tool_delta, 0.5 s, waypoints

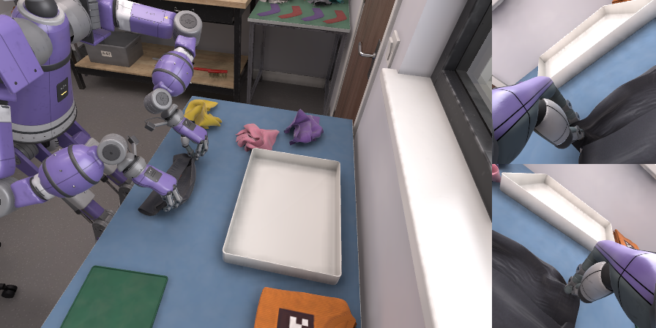R -201 716 581, 7 100 -1, 97 -8 -24, 0, tips 12 50 121, 21 44 123, 4 59 125, -13 48 122. L -142 723 784, 7 100 -2, -97 8 23, 0, tips 15 -33 124, 21 -46 124, 4 -46 125, -12 -47 122. Base. Camera 762, 2 69 72, 100 -3 0

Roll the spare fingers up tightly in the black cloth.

R500490491497500500500t508529482i497482490m500489495r500500500 L500508493503500500500t505463482i497520489m501510493r500500500 B500499500
